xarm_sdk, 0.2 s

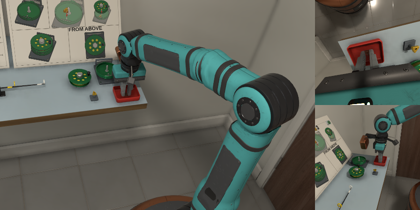R 436 323 20, 0 0 -100, -39 92 0, 13. Camera -626 282 1030, 71 -6 -70, 8 -98 16
arm.set_servo_cartesian([435.8, 323.3, 19.5, 179.9, 0.1, -156.7])
arm.set_gripper_position(99)

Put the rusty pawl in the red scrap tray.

arm.set_servo_cartesian([435.8, 323.4, 19.4, 180.0, 0.1, -156.7])
arm.set_gripper_position(214)
